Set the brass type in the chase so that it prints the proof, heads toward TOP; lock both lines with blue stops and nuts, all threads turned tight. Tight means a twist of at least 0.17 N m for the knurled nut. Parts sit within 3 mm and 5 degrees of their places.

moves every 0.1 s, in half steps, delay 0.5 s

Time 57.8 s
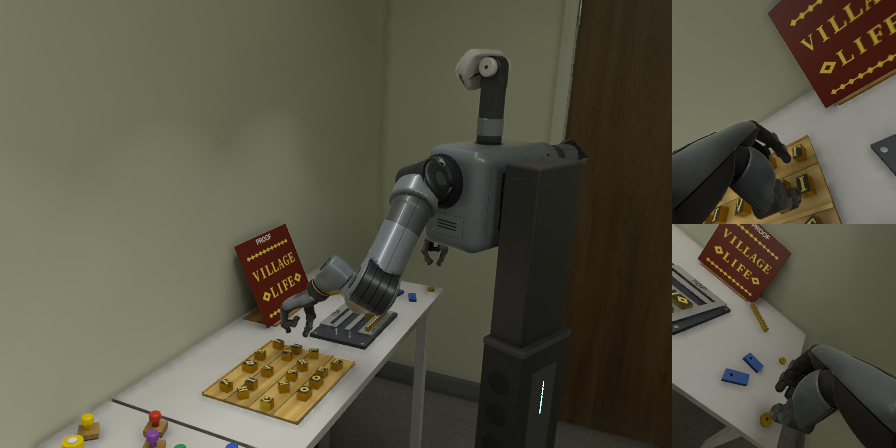C516 R586675754498600501410498544016t517531624i525563625m506563625r487541567e680577721 L475689636497600501597503476021t517480623i526428625m506456574r487460567e519619544

hold
hold
Lt500497500i500502500
Lt500495500i500504500
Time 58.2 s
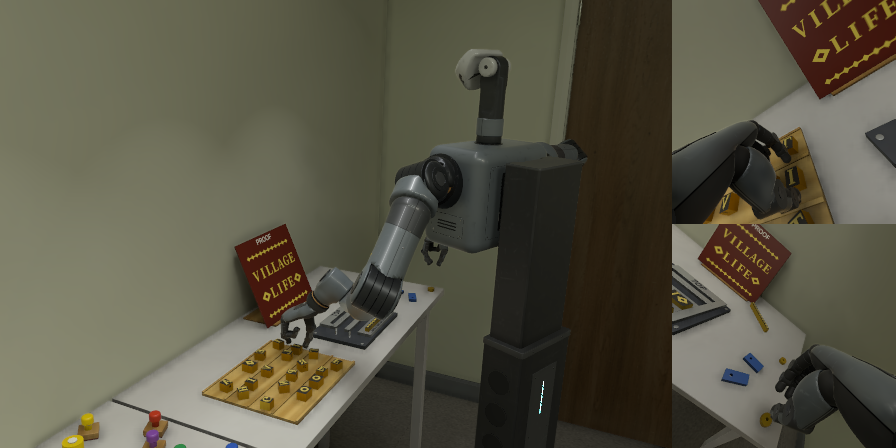C516 R586675754498600501410498544016t517531624i525563625m506563625r487541567e680577721 L475697636497600501597503475021t517480623i526428625m506456574r487460567e521622546

hold
Lt500496500i500504500
Lt500496500i500504500
Li500504500
Lt500499500i500504500
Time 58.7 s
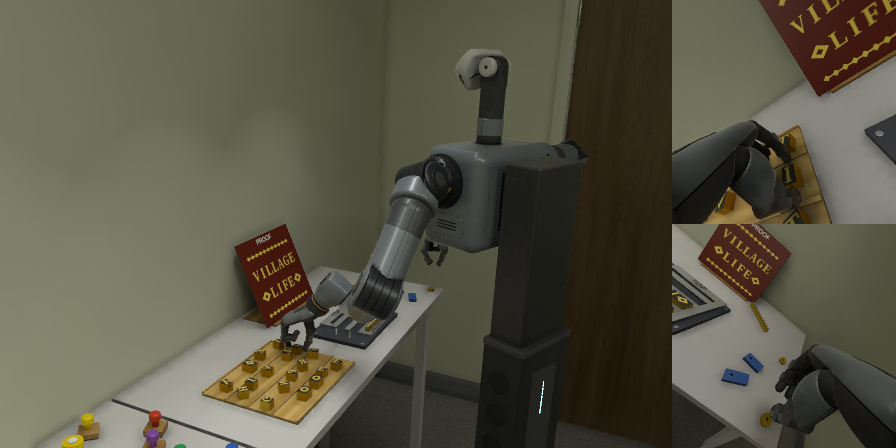C516 R586675754498600501410498544016t517531624i525563625m506563625r487541567e680577721 L475699636497600501597503475020t517479624i526429625m506456574r487460567e521623546

Lt500498499i500503499
Lt500494498i499506498m500500498r500500498
Lt501489497i499509497m500500497r500500497
hold
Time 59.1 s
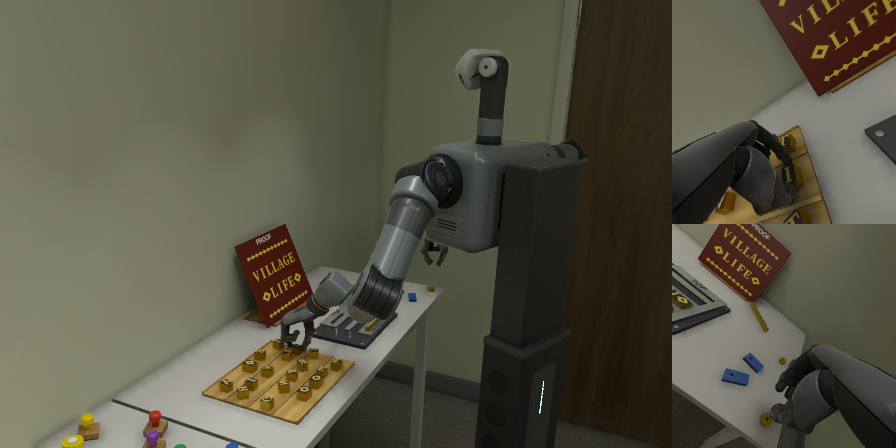C516 R586675754498600501410498544016t517531624i525563625m506563625r487541567e680577721 L475699636497600501597503475013t517474624i525433625m506456574r487460567e521623546

Lm500500497r500500497
Lm500500497r500500497
Li499509497m500500497
Lm500500497r500500497
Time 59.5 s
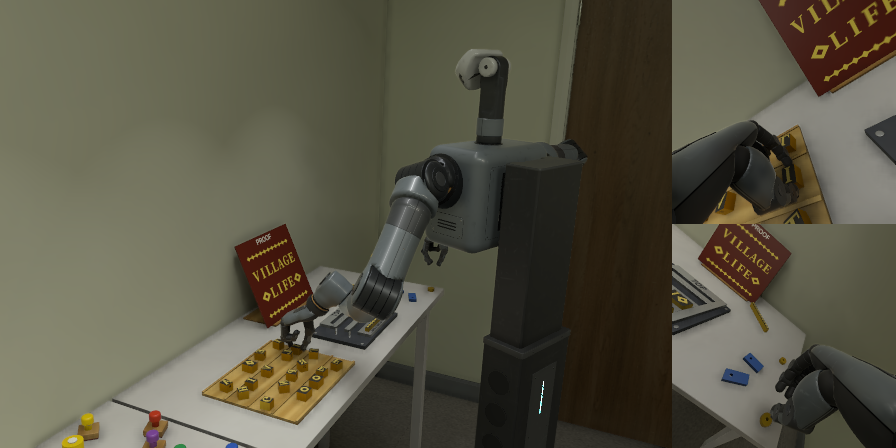C516 R586675754498600501410498544016t517531624i525563625m506563625r487541567e680577721 L475699636497600501597503475011t517474623i525435625m506456574r487460566e521623546

L500496500
L500484500m500500497r500500497
L502468501e491486492
L509448508m500500497r500499498e488484493
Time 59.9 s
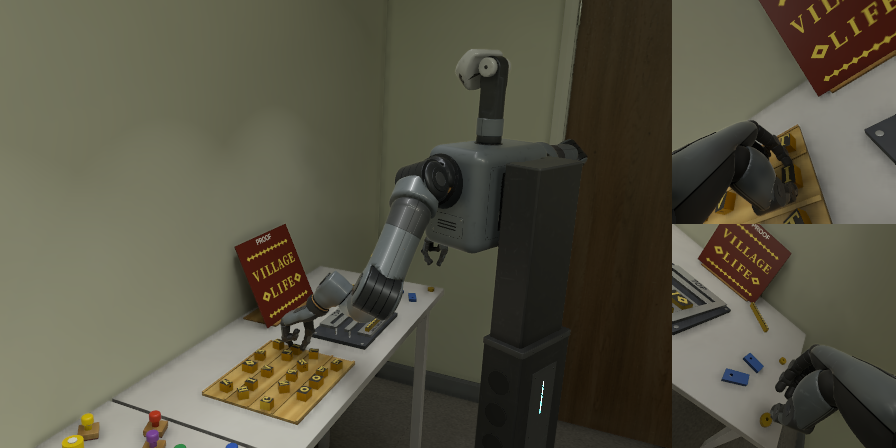C516 R586675754498600501410498544016t517531624i525563625m506563625r487541567e680577721 L475699636497600501597503475010t516472623i525436624m506456570r487460562e521623546

L520434520500498497500e490494499
L542448543498498496500e495520522
L564472567498498496500t503490498m500499499r500499499e501546548
L575490579497498497500e507558566
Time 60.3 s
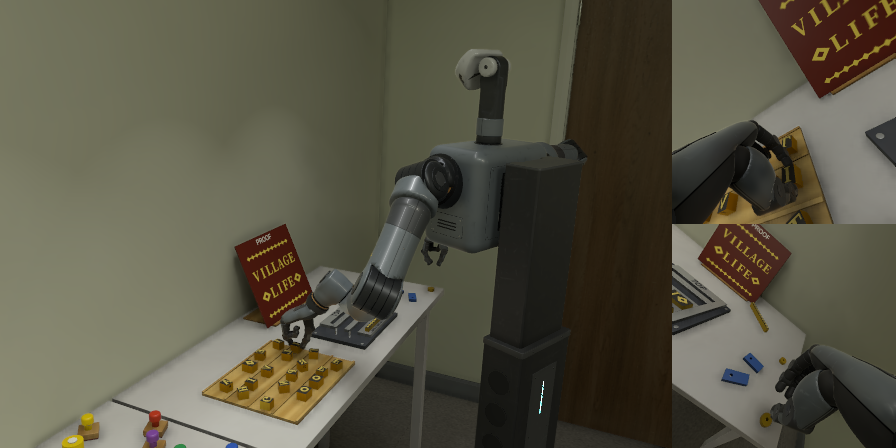C516 R586675754498600501410498544016t517531624i525563625m506563625r487541567e680577721 L475697636497600501597503475010t516472623i525436624m506456566r487460559e521622546

L577498580497498497500e511558574
L575502579498498496500e515554578
L573502577497498495500e518550581
L575502579497498495500e520544585
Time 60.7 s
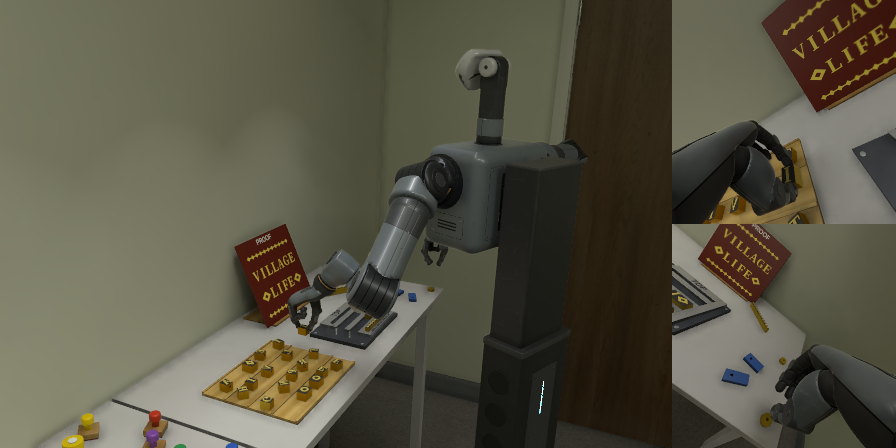C516 R586674754498600501410498544016t517531624i525563625m506563625r487541567e680577721 L481686643499600501597501476010t516472623i525436624m506456564r487459558e519622547

L577502580500498494500e525538586
L578502578500498494500e527532586
L575502576498498496500e529524587
L570508572498498496500e530518583
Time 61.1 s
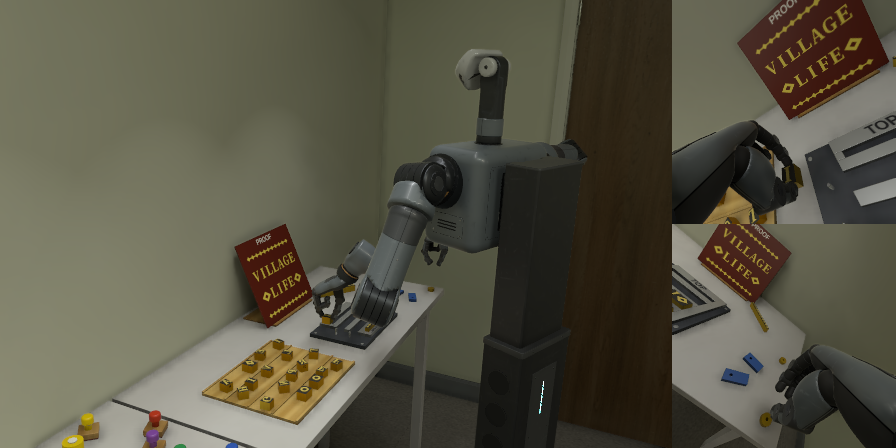C516 R586675754498600501410498544016t517531624i525563625m506563625r487541567e680577721 L498685660501600499597499478011t517472623i525436624m506455563r487458557e521634562

L563516566e528512573
L542522543500500497500
L519524521
L506516505
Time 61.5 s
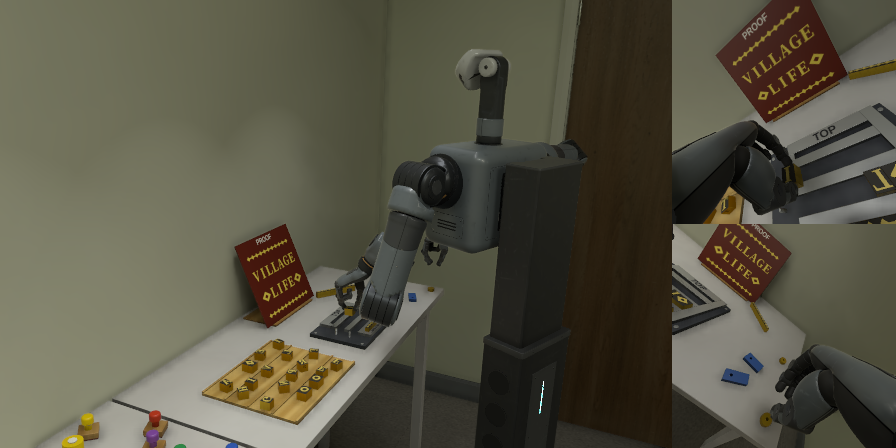C516 R586675754498600501410498544016t517531624i525563625m506563625r487541567e680577721 L514686677505600498598495479011t517472623i525436624m506455563r487458557e527643581

hold
hold
hold
L500500500
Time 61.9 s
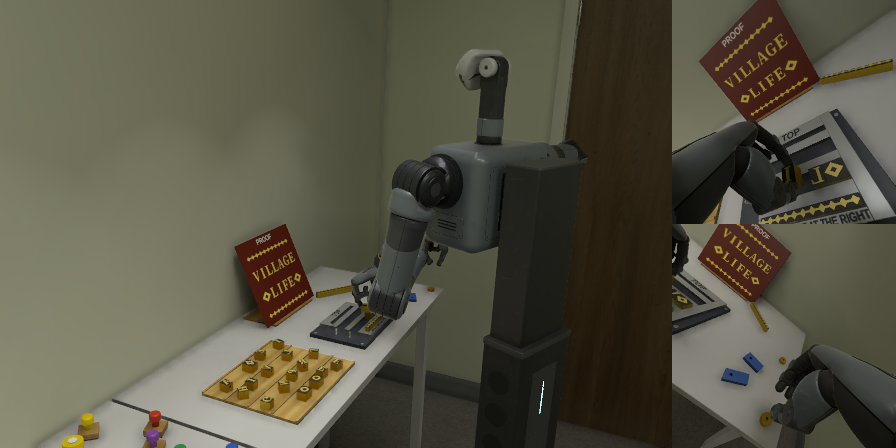C516 R586675754498600501410498544016t517531624i525563625m506563625r487541567e680577721 L526690689506600496598493480011t517472623i525436624m506455563r487458557e532645596

L497504500500502500500
L498508499501504498500
L498510499
L500510500
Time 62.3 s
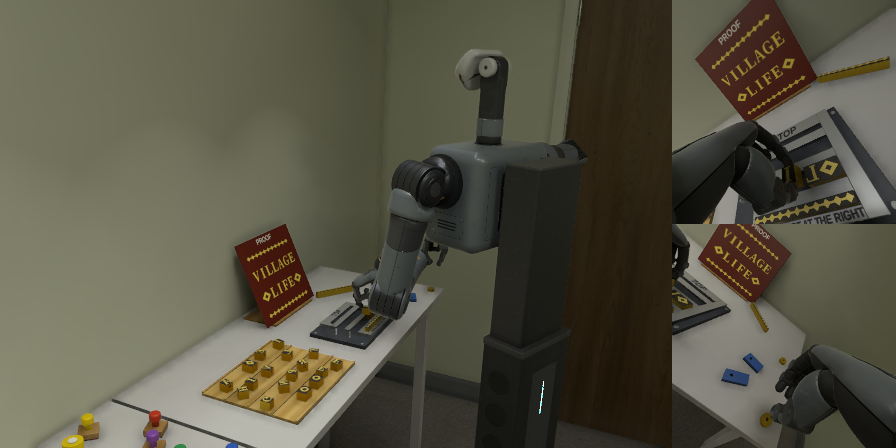C516 R586675754498600501410498544016t517531624i525563625m506563625r487541567e680577721 L526691689507600497598493480011t517472623i525436624m506455563r487458557e533646597

L500510500
L502510501
L500510503
L499508504
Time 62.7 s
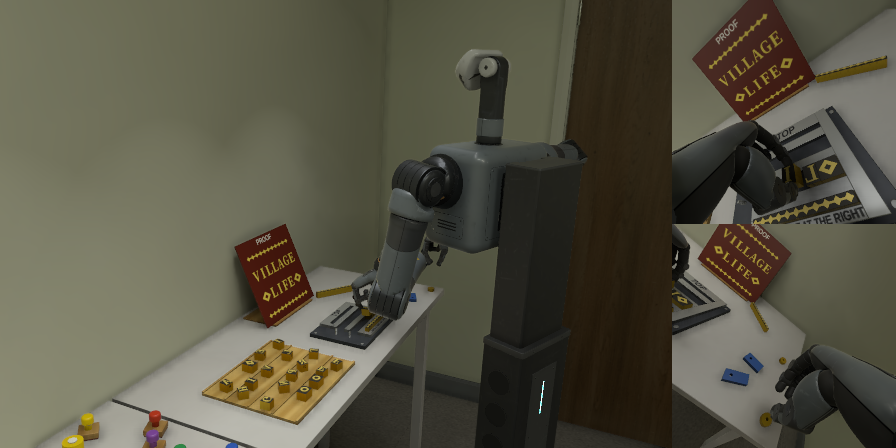C516 R586675754498600501410498544016t517531624i525563625m506563625r487541567e680577721 L526692689507600497597492478011t517472623i525436624m506455563r487458557e532645596

L499506502500500503500
L502506501504500508500
L504508501507500511500
L506510500507500514500
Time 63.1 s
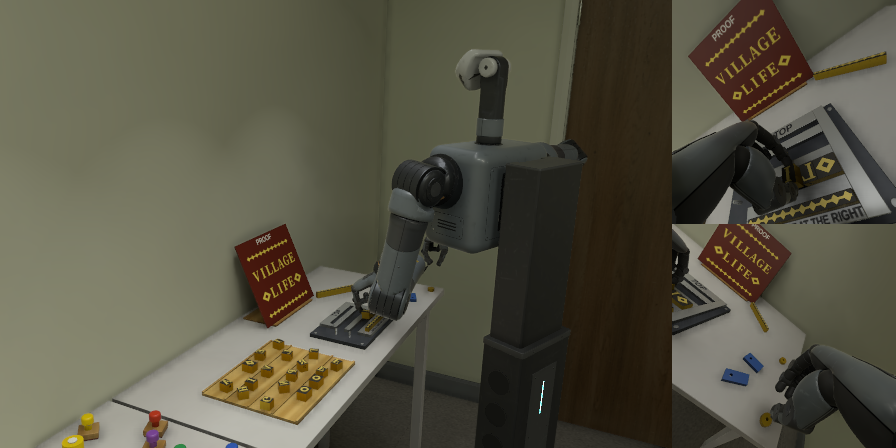C516 R586675754498600501410498544016t517531624i525563625m506563625r487541567e680577721 L526695689507600497597492478011t517472623i525436624m506455563r487458557e533646596

L504510498505500512500
hold
hold
Lt502492498i499508498r500499500
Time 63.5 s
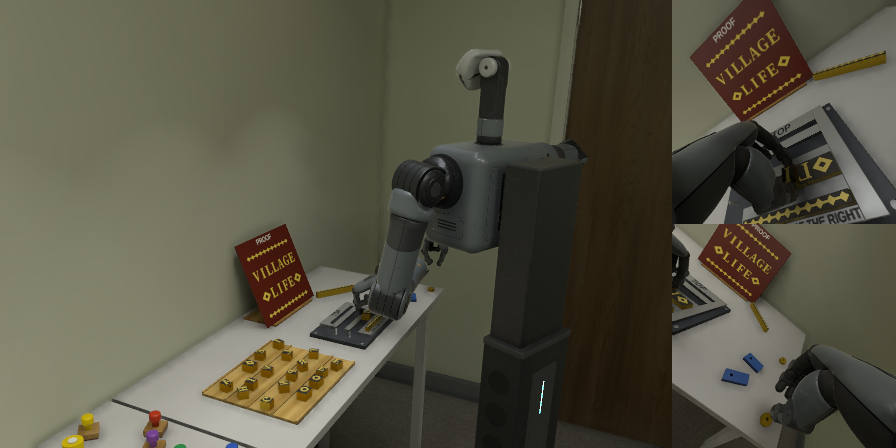C516 R586675754498600501410498544016t517531624i525563625m506563625r487541567e680577721 L526696690504600499597496478011t517473623i525436624m506455563r487458557e533646596

Lt501497499i500503499
Lt500501500i500499500r500501500
Lt500501500i500499500r500501500
Lt500502500i500498500
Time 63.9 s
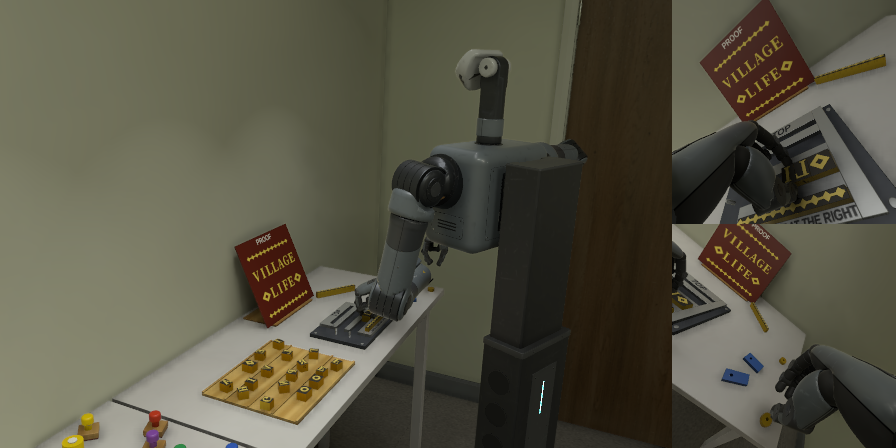C516 R586675754498600501410498544016t517531624i525563625m506563625r487541567e680577721 L527698689497600502598503478011t517473623i525435624m506455563r486457557e533646595

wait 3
L498484499
L498466493500496500500
L492450472500482500500m500500501r500500501
L484446447500468500500t500504500i500496500m500501505r500501505e512500476
L476460423500456500500m500502507
L469482403499448502500m500501508r500501506e545502449
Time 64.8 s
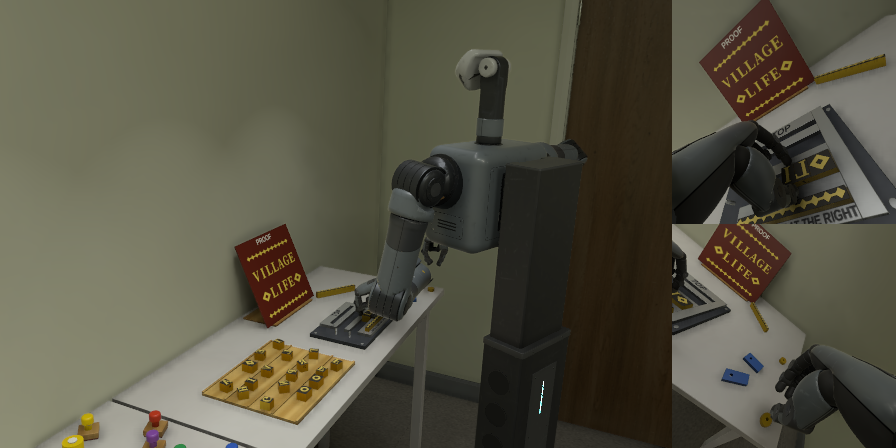C516 R586675754498600501410498544016t517531624i525563625m506563625r487541567e680577721 L527698689497600501597503478014t516474623i525433624m506455563r487458557e533646595

L467494394497444500500m500500506r500501505e562500445
L467496394497444500500t500501501i500499501m500499504r500500504
L468496395499444502500r500500503
L467498396499444502500m500500502
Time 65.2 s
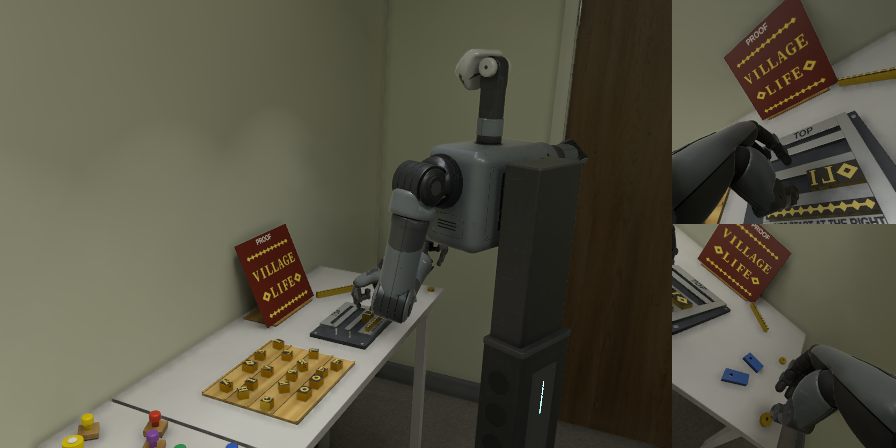C516 R586675754498600501410498544016t517531624i525563625m506563625r487541567e680577721 L524687682497600502600503494017t516477623i526431624m506456566r487459559e535646592

L465498395499444502500m500500501
L467496394499444502500
L467496394497444500500
L468498395497446500500
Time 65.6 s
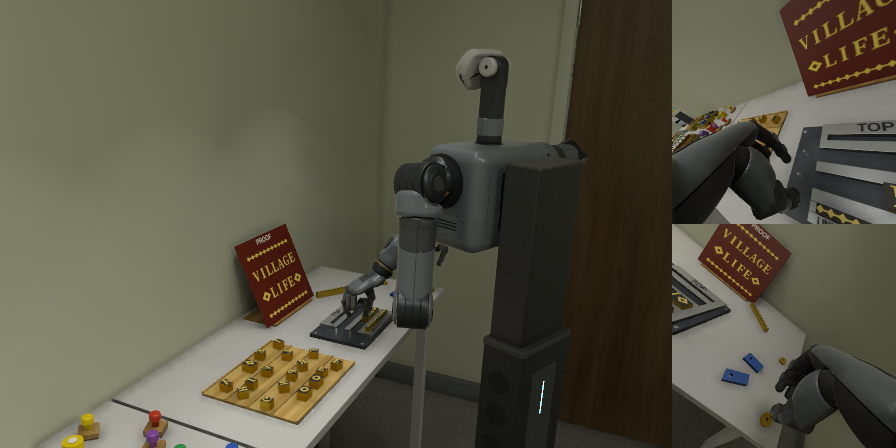C516 R586675754498600501410498544016t517531624i525563625m506563625r487541567e680577721 L517685660497600500594502534020t516479623i526429625m506456574r487460565e545645581

L470500402500448500500
L472504412499452502500
L480514439499466502500
L489520467499482502500
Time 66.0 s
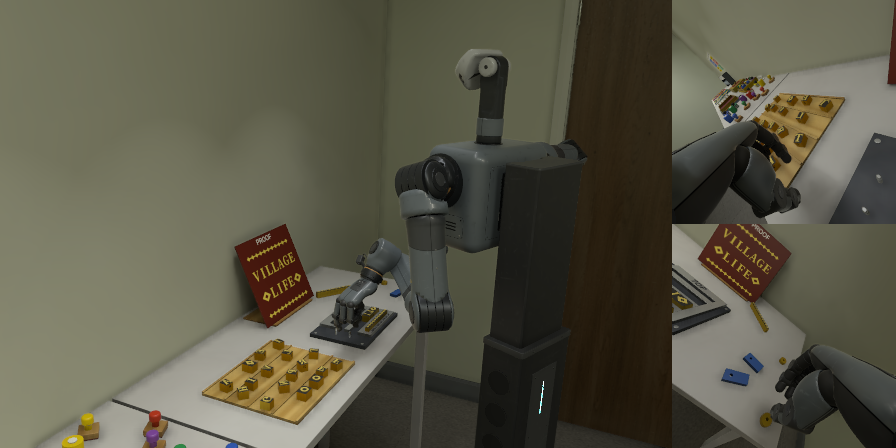C516 R586675754498600501410498544016t517531624i525563625m506563625r487541567e680577721 L510684637497600499572503569021t516479624i526428625m506456575r487460566e554643571

L496514486498492499500
hold
hold
hold
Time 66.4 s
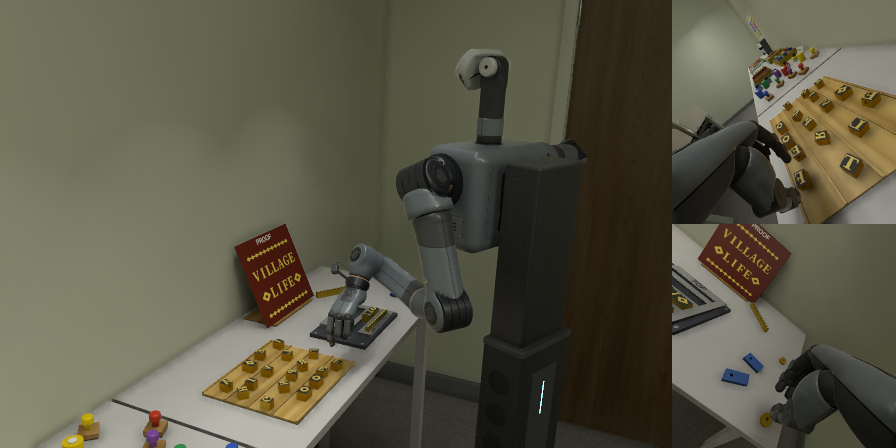C516 R586675754498600501410498544016t517531624i525563625m506563625r487541567e680577721 L503685618498600498543503590021t516479624i526428625m506456575r487460566e563640567

L500516500500502503500
L503534500
L504542501499502502500
L503540503
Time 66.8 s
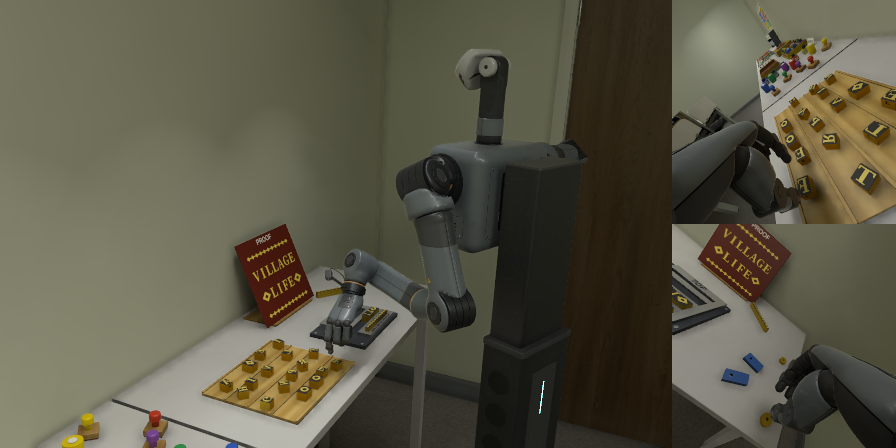C516 R586675754498600501410498544016t517531624i525563625m506563625r487541567e680577721 L503687615499600497538503592021t516479624i526428625m506456575r487460566e565640567

L502532501500502500500
L500522500
L501512498e494500495
hold
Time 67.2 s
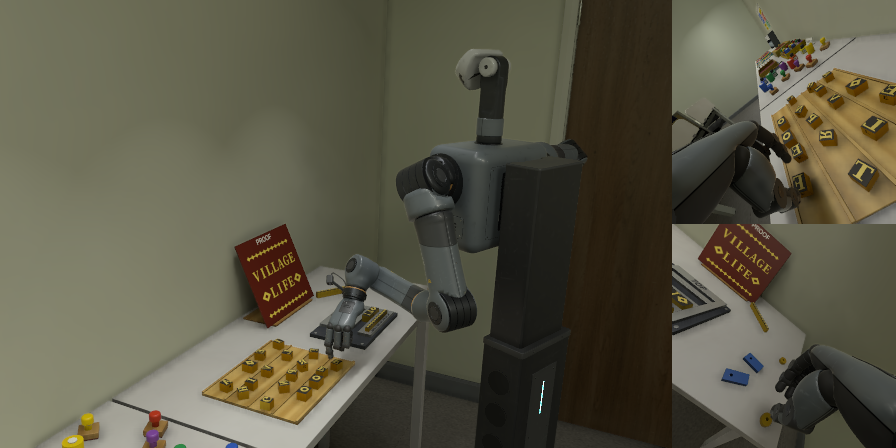C516 R586675754498600501410498544016t517531624i525563625m506563625r487541567e680577721 L503692615498600497539503592021t516479624i526428625m506456575r487460566e565639567

hold
Lt501496500i500505500
Lt500494500i499507500
Lt500494500
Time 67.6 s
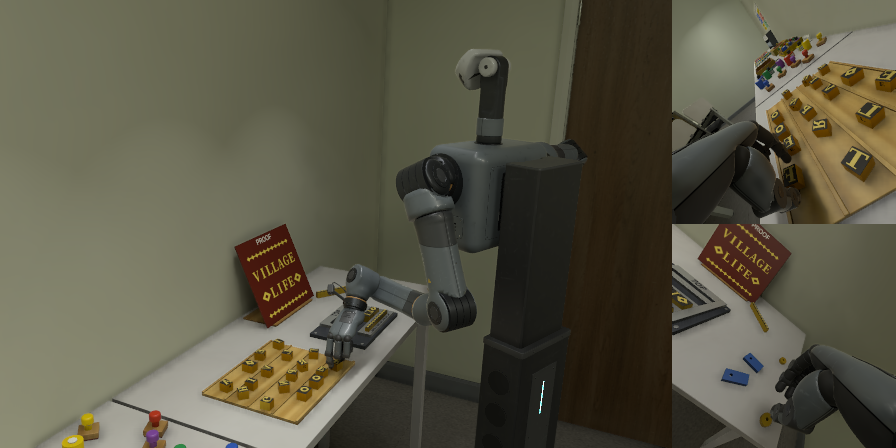C516 R586675754498600501410498544016t517531624i525563625m506563625r487541567e680577721 L503698615498600497540504592021t516479624i526428625m506456575r487460566e565640568

Lt500494500i499507500
Lt500495500i500503500
Lt501497499i500505499
Lt501494498i499508497m500500498r500500498
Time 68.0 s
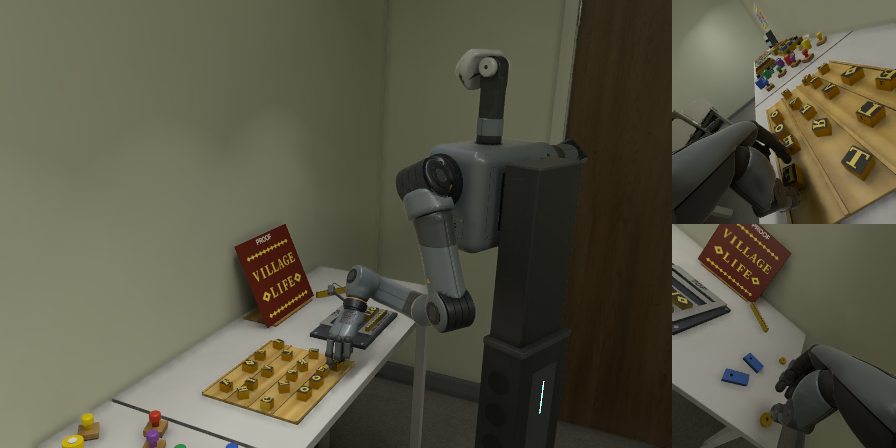C516 R586675754498600501410498544016t517531624i525563625m506563625r487541567e680577721 L503698615497600497540504592018t517478624i526431625m506456575r487460566e564640567

Lt501490497i499512496m500500497r500500497
Lt501489497
Lt502488497i499511497m500500497r500500497
Lm500500497r500500497
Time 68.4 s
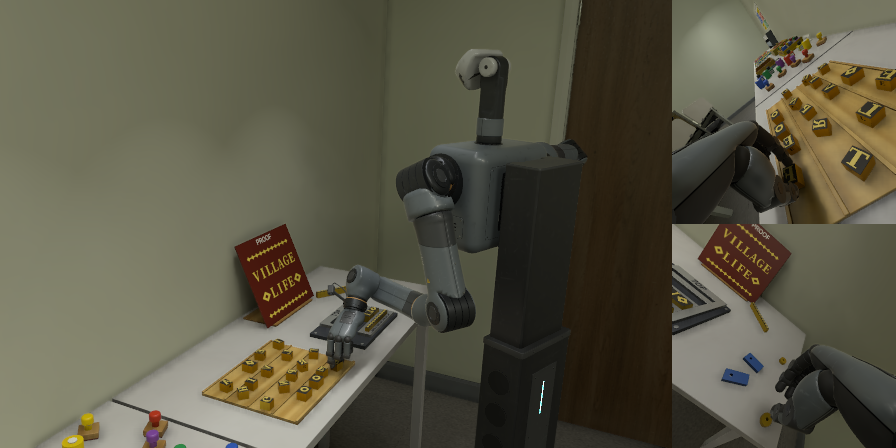C516 R586675754498600501410498544016t517531624i525563625m506563625r487541567e680577721 L503698615497600497540504592011t516473624i525435626m506456575r487460566e564640567

Lm500500497
Li499512496m500500497r500500497
L500498500
L500486500m500500497r500499497
